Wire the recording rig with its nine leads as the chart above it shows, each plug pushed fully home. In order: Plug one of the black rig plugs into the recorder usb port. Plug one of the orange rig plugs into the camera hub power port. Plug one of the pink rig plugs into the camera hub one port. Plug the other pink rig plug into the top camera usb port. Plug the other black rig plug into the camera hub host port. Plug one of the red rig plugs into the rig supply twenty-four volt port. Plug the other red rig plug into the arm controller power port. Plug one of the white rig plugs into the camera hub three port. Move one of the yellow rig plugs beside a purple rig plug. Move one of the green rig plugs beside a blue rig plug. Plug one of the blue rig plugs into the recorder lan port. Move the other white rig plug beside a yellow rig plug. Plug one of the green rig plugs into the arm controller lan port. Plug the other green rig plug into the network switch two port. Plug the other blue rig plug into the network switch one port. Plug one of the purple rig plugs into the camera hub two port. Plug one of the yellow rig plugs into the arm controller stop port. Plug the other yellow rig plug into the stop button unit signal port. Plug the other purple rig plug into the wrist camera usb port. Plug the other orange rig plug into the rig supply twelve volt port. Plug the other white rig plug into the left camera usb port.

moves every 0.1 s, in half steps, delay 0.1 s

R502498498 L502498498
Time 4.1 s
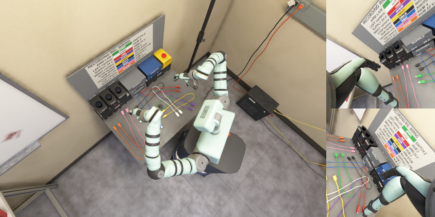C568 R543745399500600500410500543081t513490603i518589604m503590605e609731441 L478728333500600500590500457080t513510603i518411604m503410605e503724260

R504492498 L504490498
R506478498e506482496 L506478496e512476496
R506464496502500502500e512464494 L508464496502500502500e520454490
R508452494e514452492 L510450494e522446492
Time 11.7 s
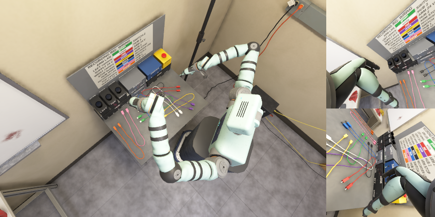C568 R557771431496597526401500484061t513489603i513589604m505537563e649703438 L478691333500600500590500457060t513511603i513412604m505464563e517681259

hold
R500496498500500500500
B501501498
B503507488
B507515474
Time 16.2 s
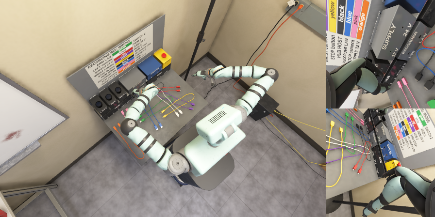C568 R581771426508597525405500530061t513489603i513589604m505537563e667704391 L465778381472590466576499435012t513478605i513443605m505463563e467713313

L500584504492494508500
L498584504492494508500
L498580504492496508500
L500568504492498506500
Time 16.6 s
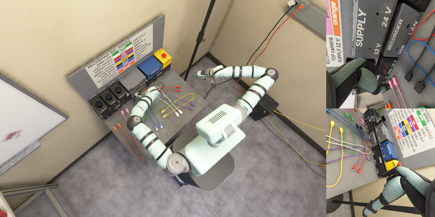C568 R581771426508597525405500530061t513489603i513589604m505537563e667704391 L464799382467585458579500439012t513478605i513443605m505463562e475730323

L500550502494498504500
L500526498
hold
hold
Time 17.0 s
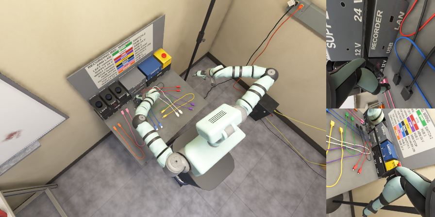C568 R581771426508597525405500530061t513489603i513589604m505537563e667704391 L464808383466582454580500440012t513478605i513443605m505463562e478735325

hold
hold
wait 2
L500494496
hold
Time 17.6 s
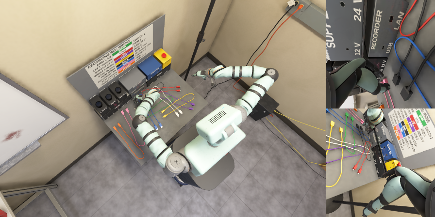C568 R581771426508597525405500530061t513489603i513589604m505537563e667704391 L464808383466582454580500439012t513478605i513443605m505463562e478735325

hold
hold
L500514496
L500532496
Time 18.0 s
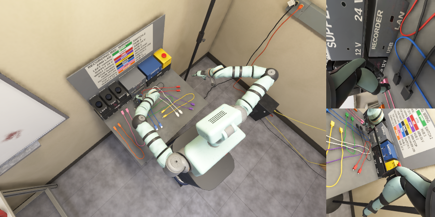C568 R581771426508597525405500530061t513489603i513589604m505537563e667703391 L464809383466582454580500439012t513478605i513443605m505463562e478736325

L500536498
L500532498500500502500
L500524496
L500516496
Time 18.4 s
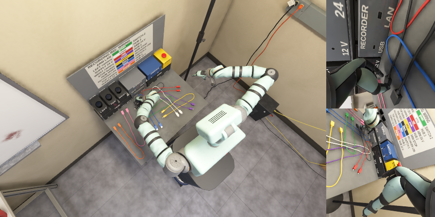C568 R581771426508597525405500530061t513489603i513589604m505537563e667704391 L464816383465582454580500440012t513478605i513443605m505463563e480741326

L500508496
hold
hold
Lt500496500i500503500
Lt500494500i500505500
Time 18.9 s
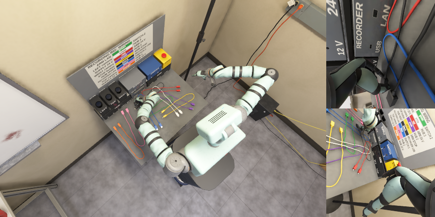C568 R581771426508597525405500530061t513489603i513589604m505537563e667703391 L464818382465582454580500440012t513478605i513443605m505463562e481743326

Lt500494500i500505500
Lt500494500i500505500
Lt500497499i500503499
Lt501492497i501508497m500500499
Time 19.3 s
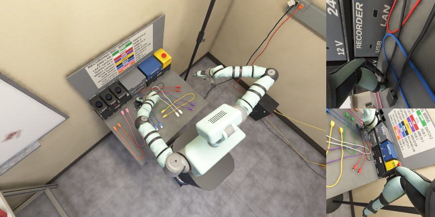C568 R581771426508597525405500530061t513489603i513589604m505537563e667703391 L464818382465582454580500440006t512474605i513447606m505464562e481743326

Lt502487495i502513495m500500497
Lt501492498i501508498
L500494498i501507498m500500497
L502486498500502500500m500500497
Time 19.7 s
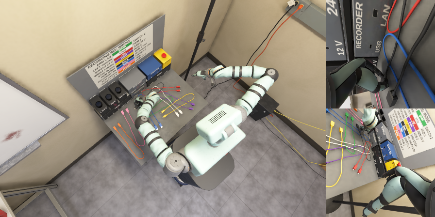C568 R581771426508597525405500530061t513489603i513589604m505537563e667704391 L464818383465582454580500440005t512473604i513448605m505463559e481743326

L502476498500506500500
L506472498500520500500
L510474500500536500500m500500497
L516478502500550500500t501491497
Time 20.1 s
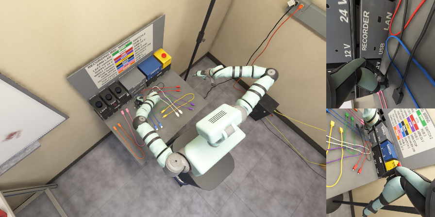C568 R581771426508597525405500530061t513489603i513589604m505537563e667704391 L465814383460582458572500431005t512473605i513448605m505463557e478739324

L518484502498558500500t501489497i501510497e468470474
L516488504498562502500t502488496i502511496m500500498e468472472
L514488506500564502500t501487495i502513495e466476466
L510490506500564500500t502485495i503515495m500499498e466480464
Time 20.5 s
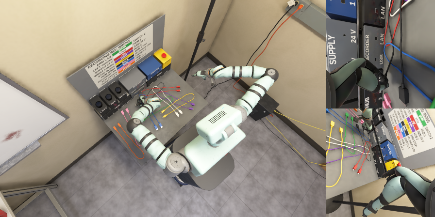C568 R581771426508597525405500530061t513489603i513589604m505537563e667704391 L468811385445581479535500406004t513473604i513448605m505463554e471733319

L508492506500566500500t502483494i503516494e470480464
L506494506500566500500
L506492508500564500500
L504492506500564500500
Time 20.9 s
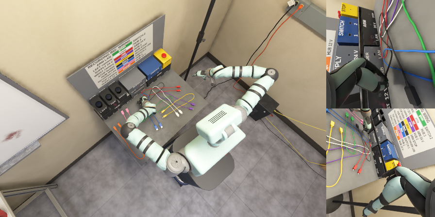C568 R581771426508597525405500530061t513489603i513589604m505537563e667703391 L470809389441580512480500402004t513472604i514448605m505462553e463728309

L502492508502564500500
L502494510502564500500
L500496508500560500500
L496500510500546500500
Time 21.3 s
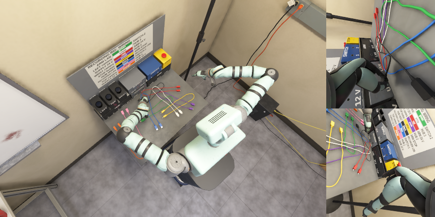C568 R581771426508597525405500530061t513489603i513589604m505537563e667703391 L472809392452579538438500422004t513472604i514448605m505462553e459726304

L492504512502530500500
L492508510502516500500t502486496i502514495
L492508506t501492497i500509497
L494504502t501494498i500507498
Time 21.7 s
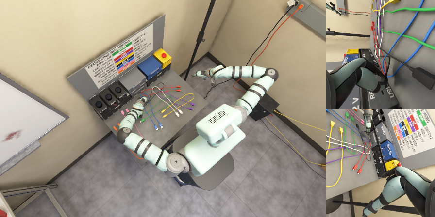C568 R581771426508597525405500530061t513489603i513589604m505537563e667703391 L470811394458579545427500432005t513473604i514448605m505462553e460729304

Lt501493498
hold
hold
L494498506502500498500
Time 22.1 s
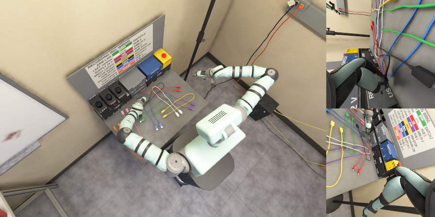C568 R581771426508597525405500530061t513489603i513589604m505537563e667703391 L470811395458579545427500432005t513473604i513448605m505462553e460729304

L488498514502500496500
L486500516504500496500
L484498516504500496500
L486498512
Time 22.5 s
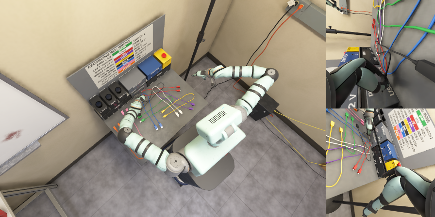C568 R581771426508597525405500530061t513489603i513589604m505537563e667703391 L467811398460579546427503432005t513473604i513448605m505462553e460731305

L490496508
L492494506502500500500
L492494504
hold
